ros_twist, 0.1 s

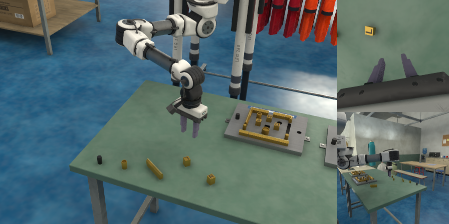R 709 131 84, -1 0 -100, -29 -96 0, 40. Base. Camera 1741 478 927, -76 -31 -57, -39 92 1

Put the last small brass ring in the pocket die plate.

twist: {linear: {x: 0.213, y: -0.190, z: 0.002}, angular: {x: 0.04, y: -0.02, z: -0.31}}
gripper: {position: 0.040}
cmd_vel: {linear: {x: 0.000, y: 0.000}, angular: {z: 0.00}}
